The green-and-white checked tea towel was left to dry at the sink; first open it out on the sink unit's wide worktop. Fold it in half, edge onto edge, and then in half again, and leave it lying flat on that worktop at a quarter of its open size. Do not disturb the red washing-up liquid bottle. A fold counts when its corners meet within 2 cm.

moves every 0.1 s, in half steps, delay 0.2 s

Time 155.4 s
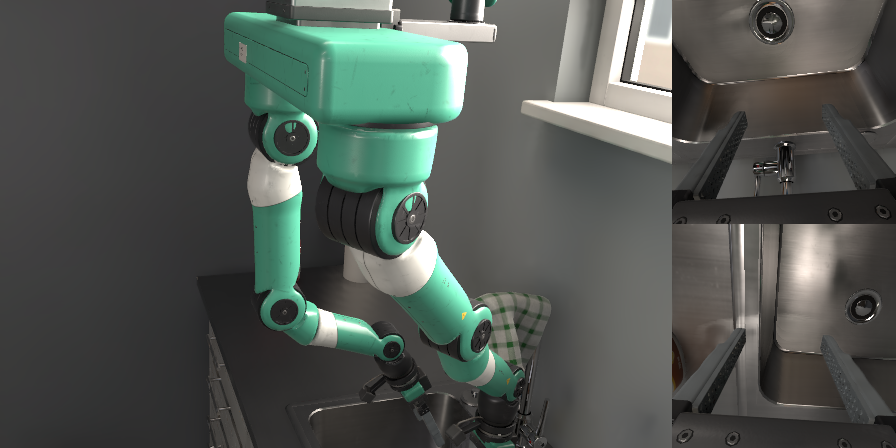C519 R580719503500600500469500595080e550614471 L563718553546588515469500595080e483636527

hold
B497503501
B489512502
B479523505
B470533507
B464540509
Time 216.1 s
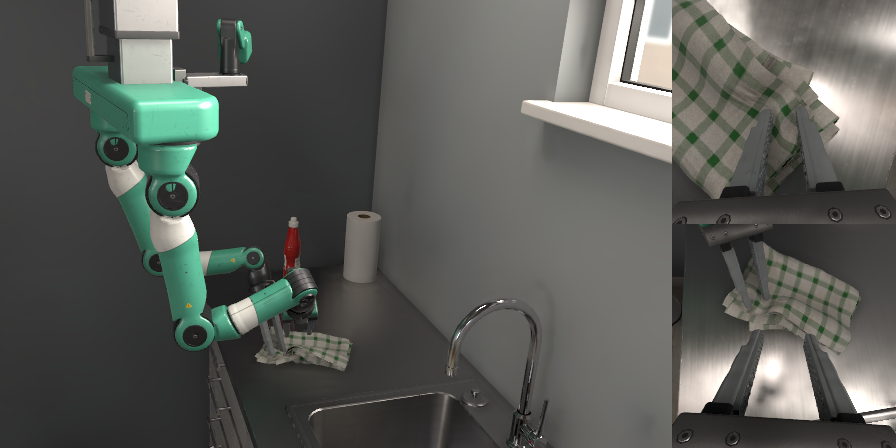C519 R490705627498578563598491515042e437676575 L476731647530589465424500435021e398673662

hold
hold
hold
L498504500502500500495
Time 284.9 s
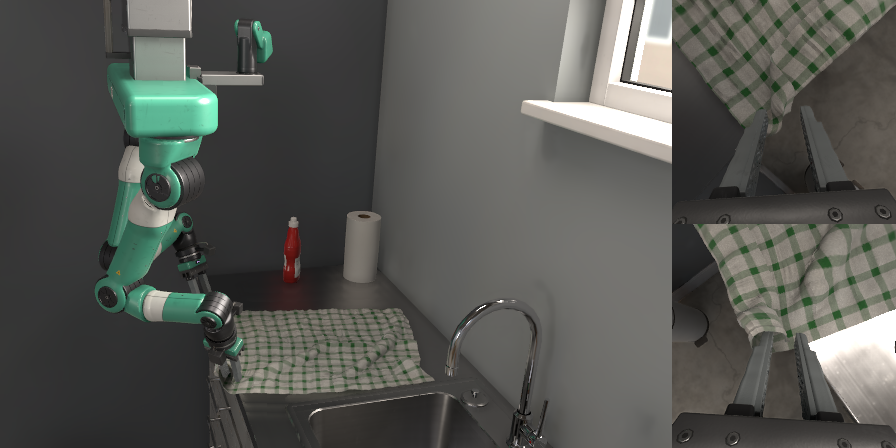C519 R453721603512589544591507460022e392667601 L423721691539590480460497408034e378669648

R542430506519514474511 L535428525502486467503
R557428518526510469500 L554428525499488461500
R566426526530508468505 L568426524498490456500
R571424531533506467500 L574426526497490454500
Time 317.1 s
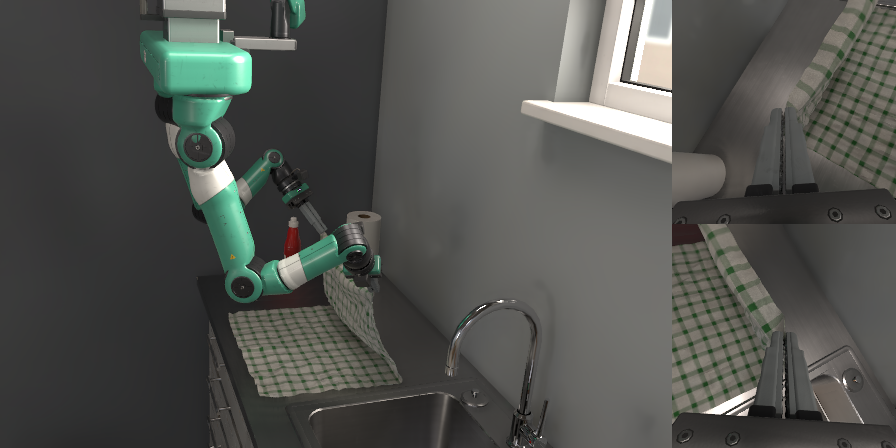C519 R531673623528572564596481479002e459654588 L499673718561573470438521424002e422654699

R415580468482474508500 L412582471510526517500
R415586470484472508500 L414586471507528516500
R415588470483472510500 L414588471506528518500
R414588471484472508500 L414588471506528518500
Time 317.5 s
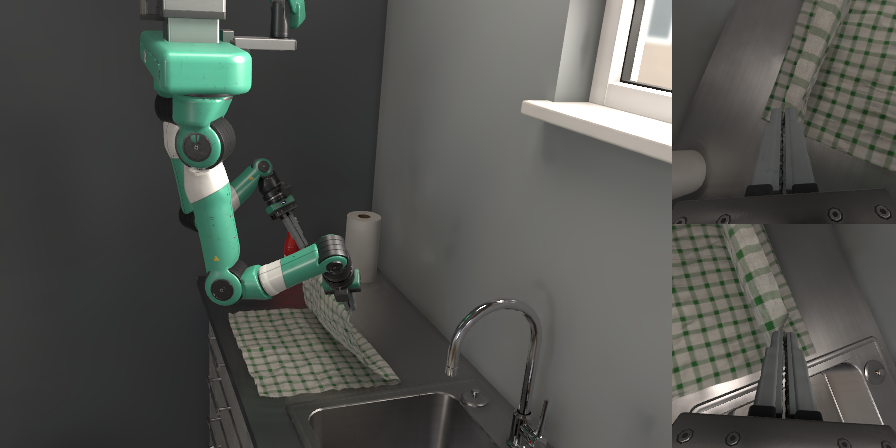C519 R517685617519579559598481494002e449656589 L485685713551580467427520435002e414656692

R415588470482472508500 L414588471508528518500
R415588470482472508500 L414588473508528518500
R419586470482472508500 L416586474508528516500
R421582471484474508500 L422582475507526516500
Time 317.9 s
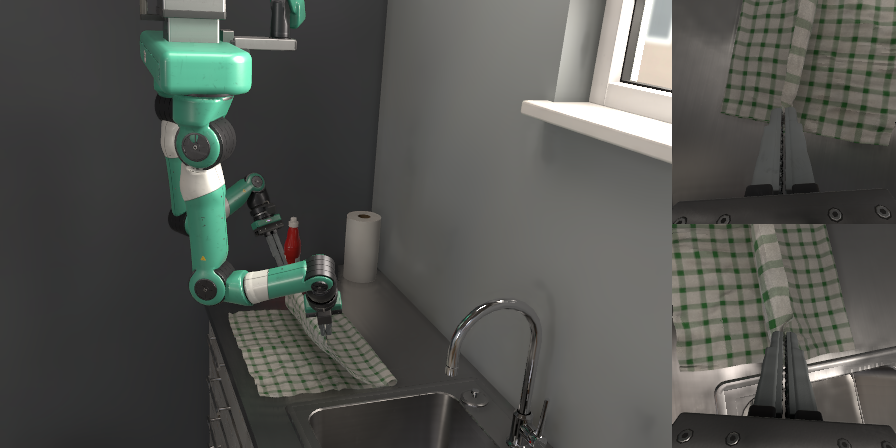C519 R503700613506584553598486511002e441656590 L471700709538585463416515448002e409656686

R430572475484476507500 L429572477507522514500
R442560478486480505500 L441560482505518514500
R457544484489484504500 L456544487506514510500
R472532489493490503500 L469530491504510507500
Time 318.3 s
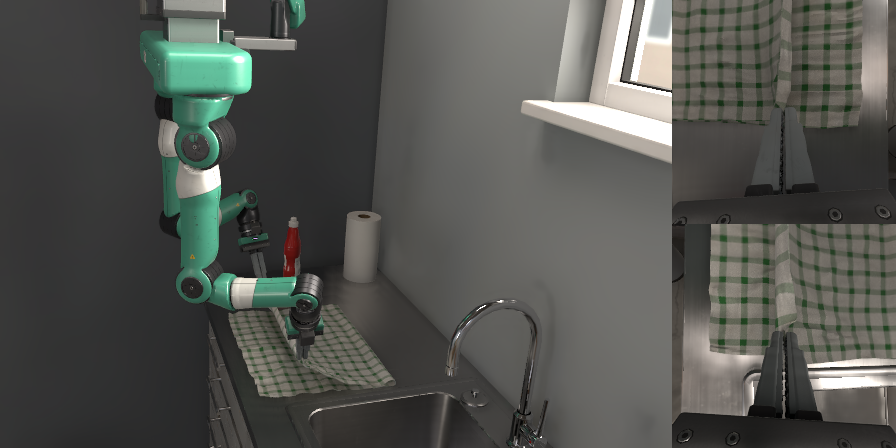C519 R489714608494589545596492528002e435656592 L457714704524589462408509462002e405656682

R483518494 L482518496
R493508496 L492508498
hold
hold
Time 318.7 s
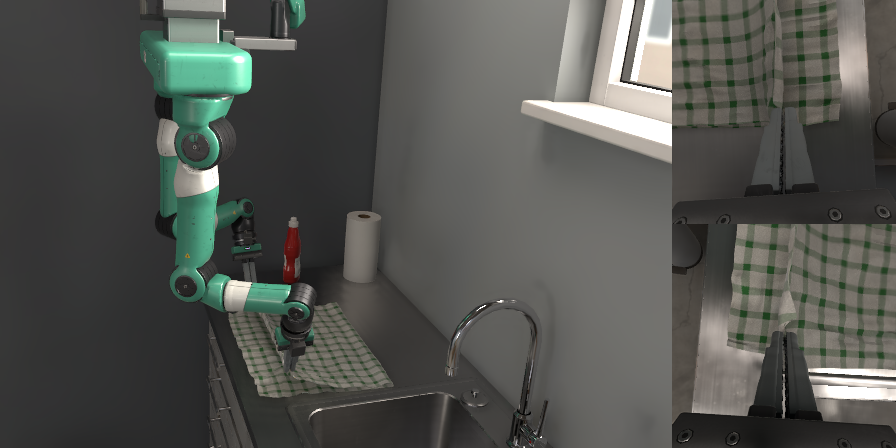C519 R485718607491590542595494532002e433656592 L453718703519591463406506467002e404656680

hold
R492506498503496503500 L493506496496504501500
R482514496509492506500 L483514492488508499500
R469526493516486512500 L471526485478512499500
R459534490521482515500 L459532480471516499500
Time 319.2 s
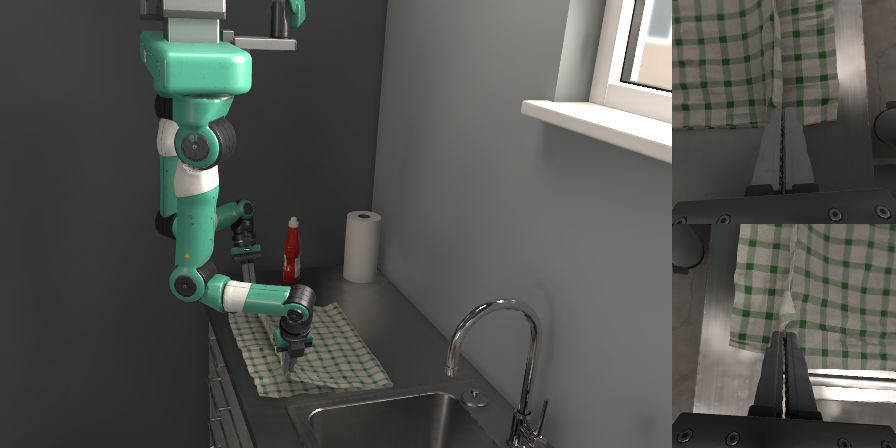C519 R484719606489589544594495533002e434656592 L452719702519590460405505468002e405656681

R451538490524480518500 L454538477467520498500
R451538490524480518500 L452538476467522498500
R453536491521482515500 L456536477471518499500
R461532491516486512500 L463532481478514499500
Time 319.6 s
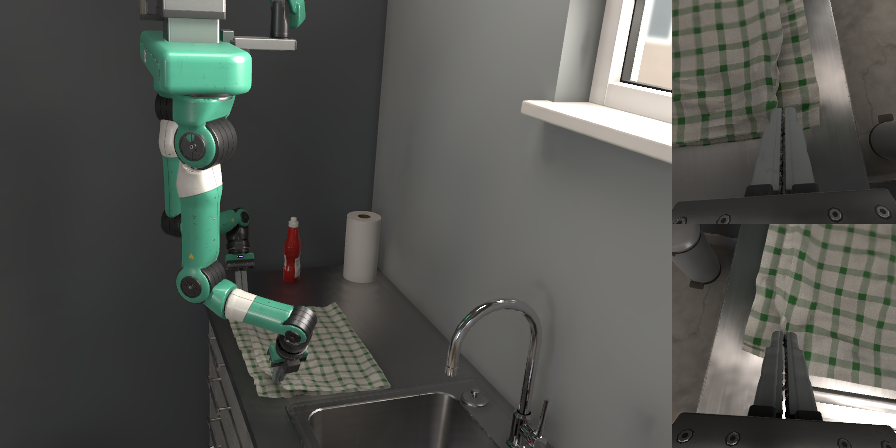C519 R477725605477581553591498542002e439656591 L445725699515581443403502477002e408656685

R471526493508490508500 L472526487
R479520495503496505510 L479520493494504501507
R487512495501498502507 L488512497
L492506498
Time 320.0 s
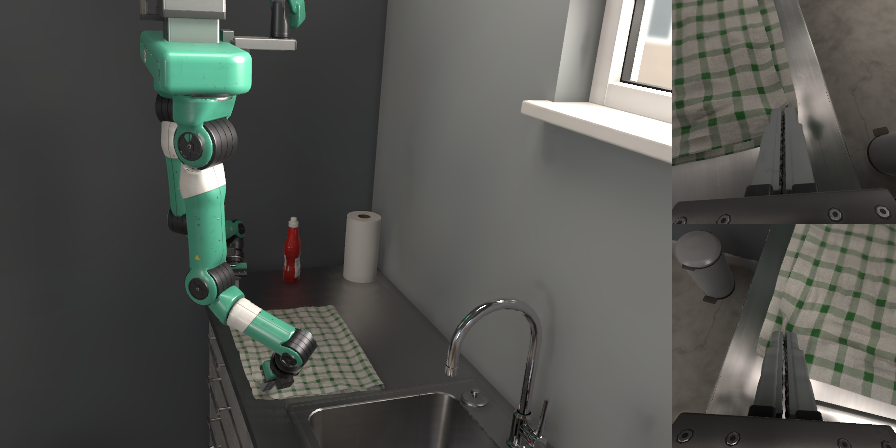C519 R472730604469576557588500548002e443656589 L440730696512575435401500483002e410656690

hold
R500502500500500500515 L498502500500500500516
R498500500 L498500500
R498500500500500500524 L498500500500500500510
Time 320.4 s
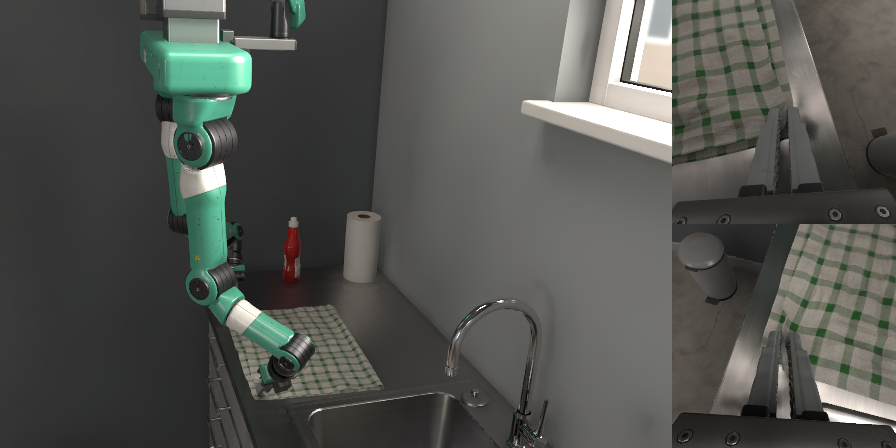C519 R471731603468575558588500548008e443656589 L439731696511575434401500483022e410656690

R496498499 L498498500
L496498499
R498498500
R498496500 L498496500
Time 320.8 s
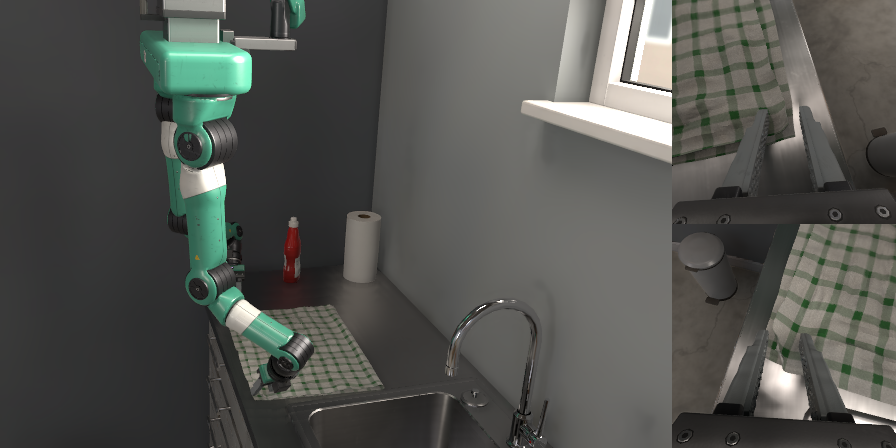C519 R470731603468575558588500548032e443656589 L439731696511575434401500483032e410656690

R500488500 L500488500
R502478500498500500500 L502478500502500500500
R508470502493504496500 L507470504508496502500
R516462504487510493500 L515462506516490504500
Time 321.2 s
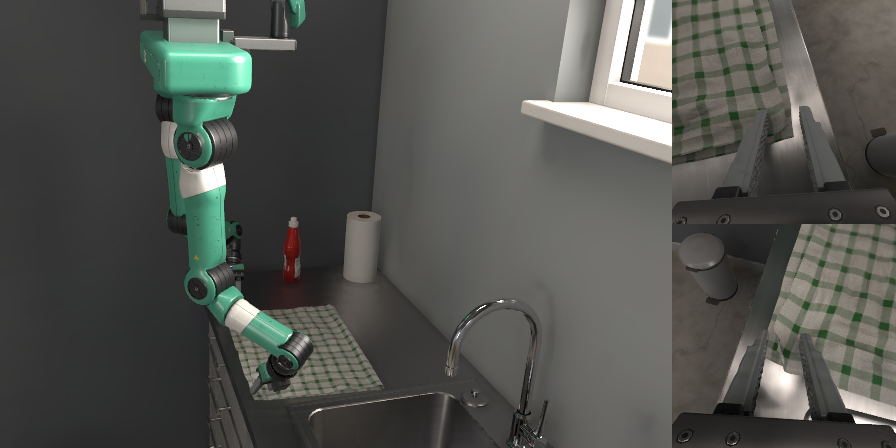C519 R470729603468575557588500548032e442656590 L439729696511575435401500483032e409656689

R522460503480516491500 L520460511523482506500
R528460505474520488500 L524460512529478507500
R526468504474518488500 L524468512527478506500
R522474503480516489500 L520474511523482506500
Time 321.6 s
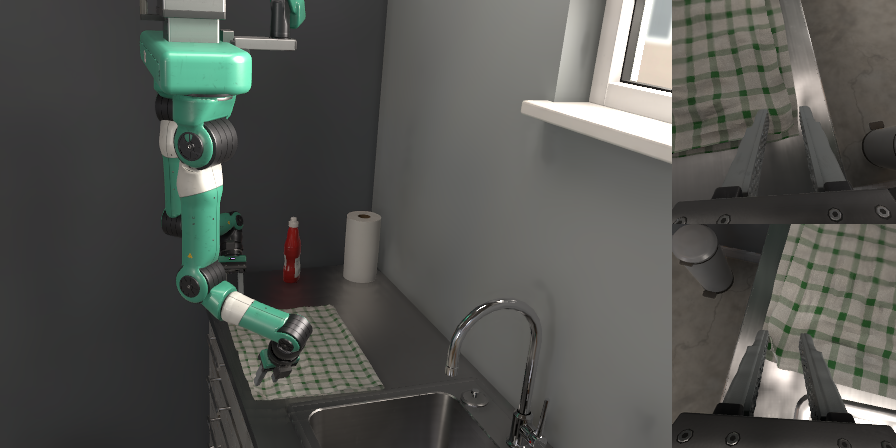C519 R473723603476583551591501542032e435656593 L442723698514582445403499475032e406656682

R514484501 L513484507
hold
R502498500498502500500 L502498500502498500500
hold
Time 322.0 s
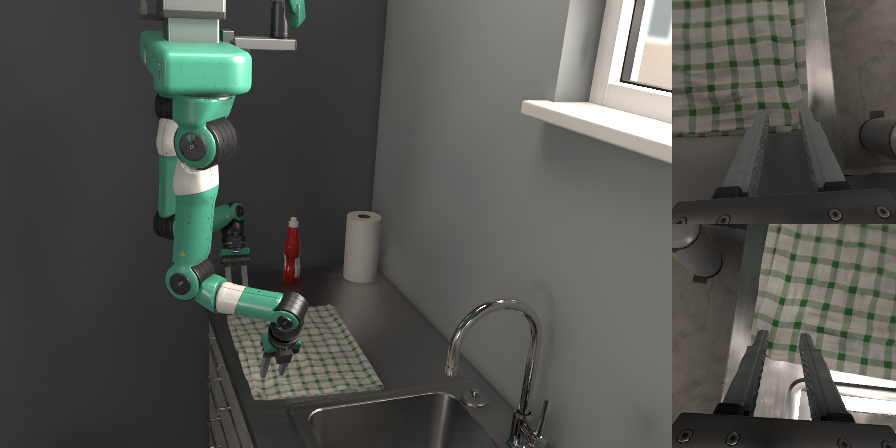C519 R476719604483588545594500535032e431656594 L444719699515588455405500468032e403656678

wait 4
L502500500
hold
hold
hold
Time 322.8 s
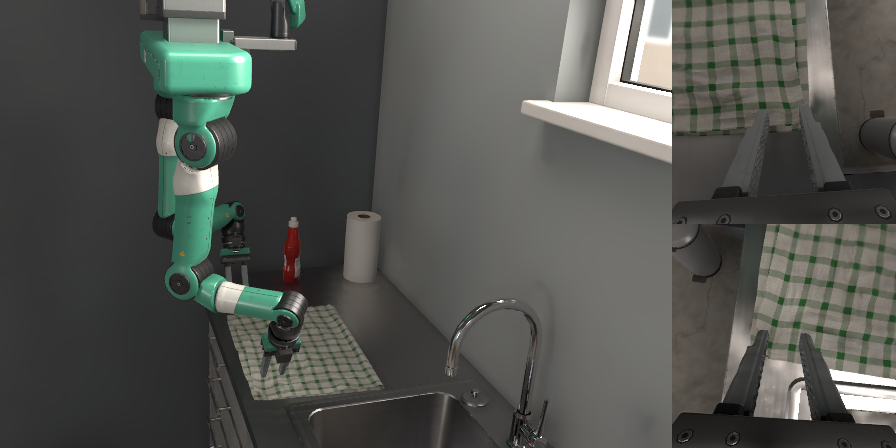C519 R476719604483588544594500535032e431656594 L444719699515588455405500468032e403656678

hold
R501504504502498500500 L507496504
R500512508504498501496 L515492506502498500500
R502522517506494501500 L530486511506496501500
R501532521505492503496 L542480514508494502500
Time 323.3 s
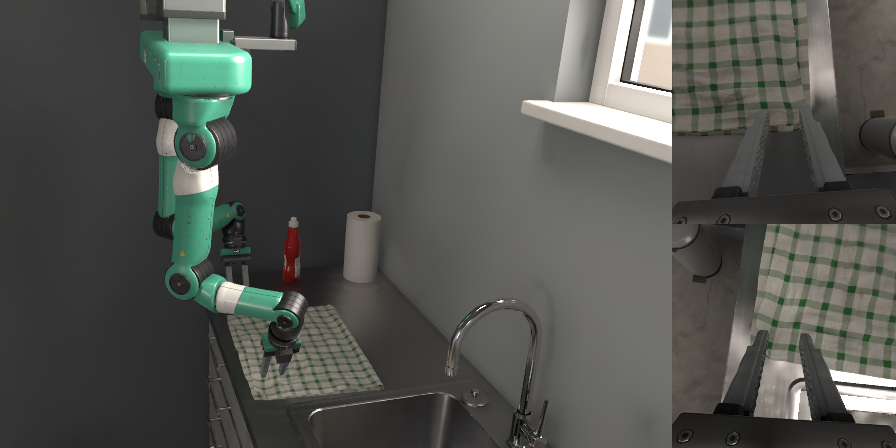C519 R476720604483588545593500535030e431656594 L445719699515588455405500467032e404656678

R503538523507492504500 L548478515508492502500
R501540523507492504500 L546478515508492502500
R500540516 L535484510
R500536510 L521490507504496501500
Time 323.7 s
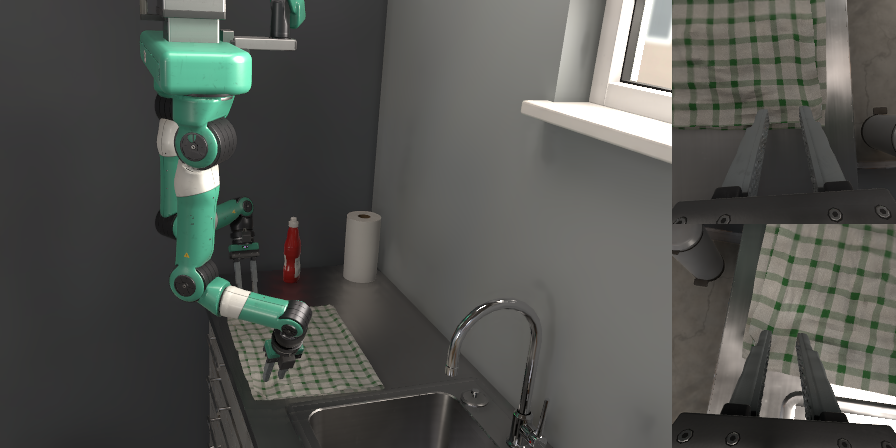C519 R476726608479585548592500540026e434656592 L452716702516590460407500464032e405656681

R501530506
R500520502
R500512500 L502500500
hold
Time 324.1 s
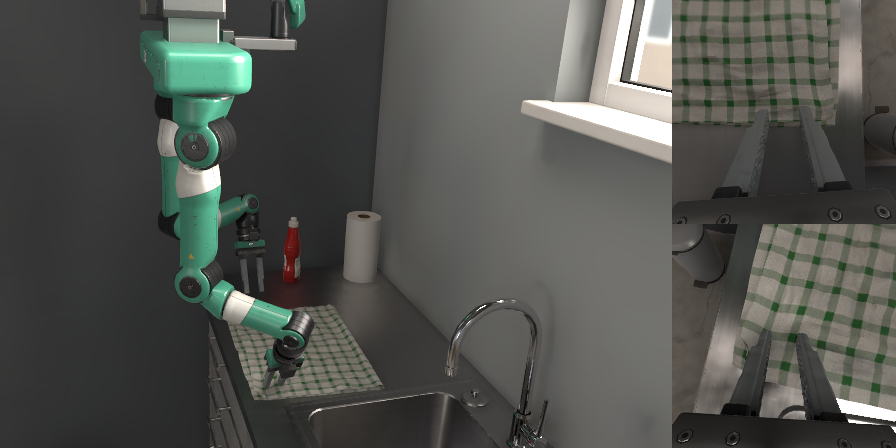C519 R476731609478585548591500541026e436656591 L455714703516591462407500462032e406656682

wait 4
R500502500
R500504500
hold
R500504500
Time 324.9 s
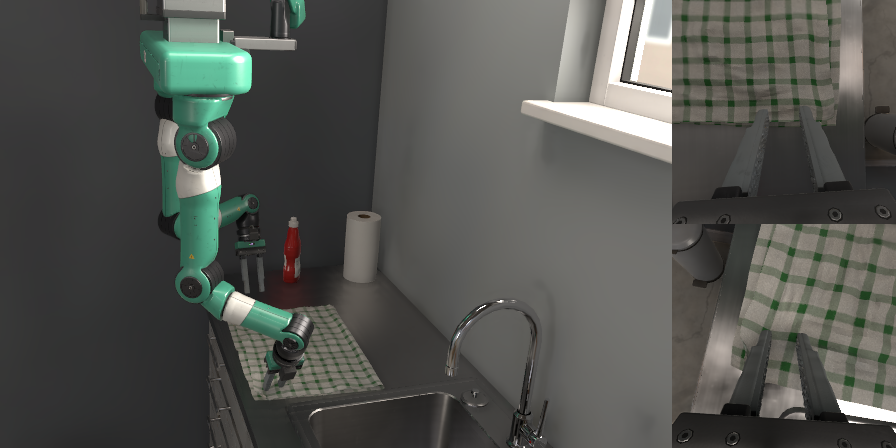C519 R476732609478585548591500541026e437656591 L455714703516591462407500462032e406656682

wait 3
R501506502500500500494
R503506503500500500490
R505506503
R505506503500500498490
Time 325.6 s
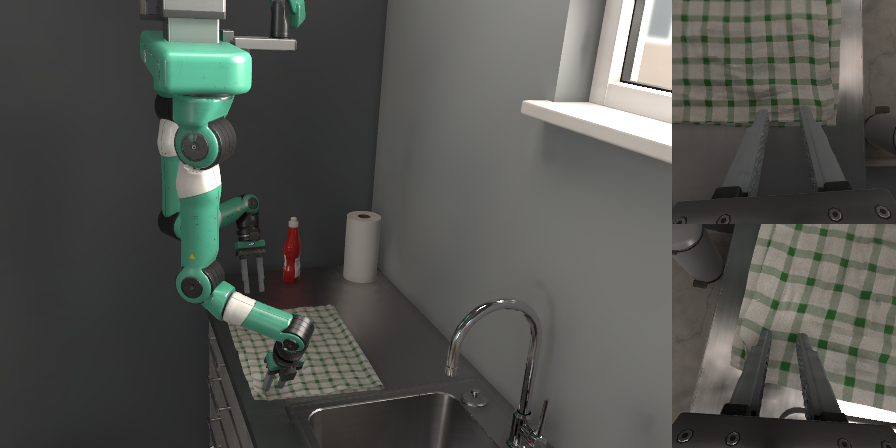C519 R477732609478585549591500541022e437656591 L455714703516591462407500462032e406656682

R505506503500500498493
R505506503498500500493
R507506504498500500500
R507506504498500500503
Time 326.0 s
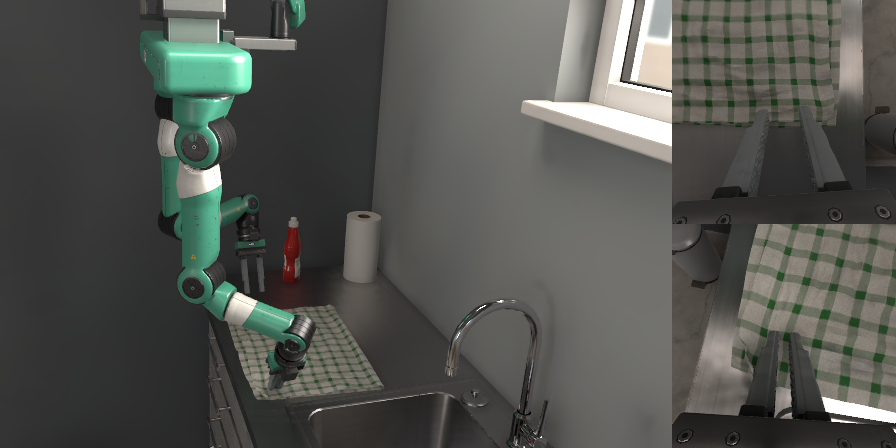C519 R478732610478584549591500541004e438656591 L455714703516591462407500462032e406656682

hold
R503506503500500500495
R503506503
hold
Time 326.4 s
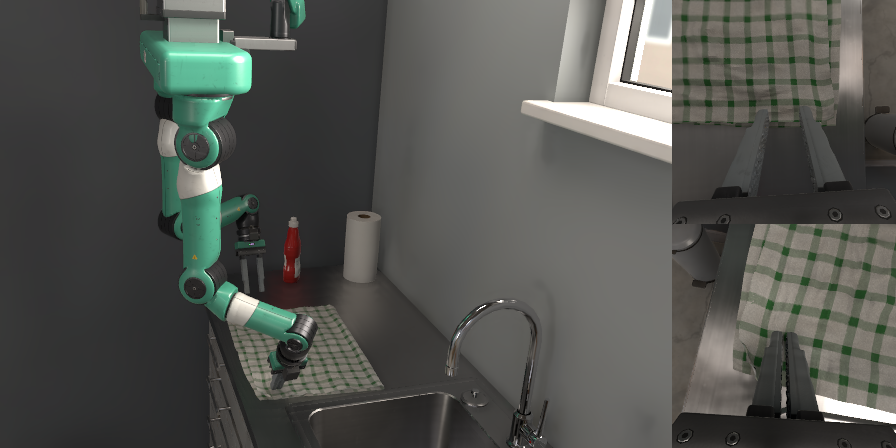C519 R478732610478585549591500541004e439656591 L455714703516591462407500462032e406656682

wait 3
R501504502
hold
R503502503
hold
R501500502
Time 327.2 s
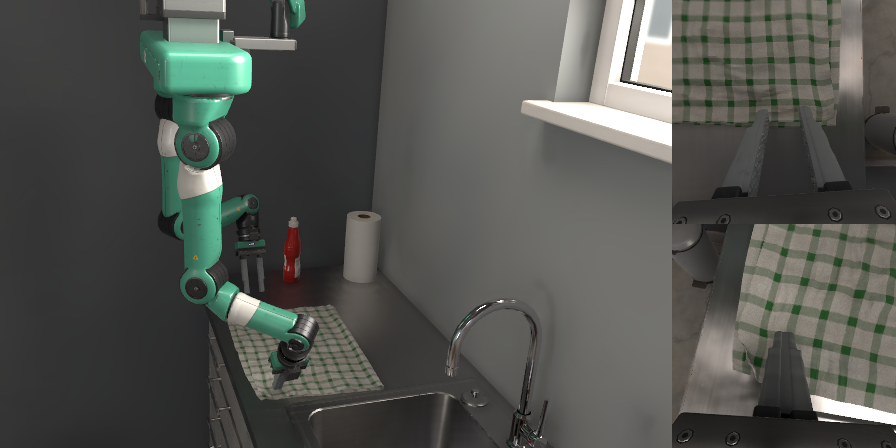C519 R479732610478584549591501541000e439656591 L455714703516591462407500462032e406656682

R500498500
R500496500
R500490500
R500486500
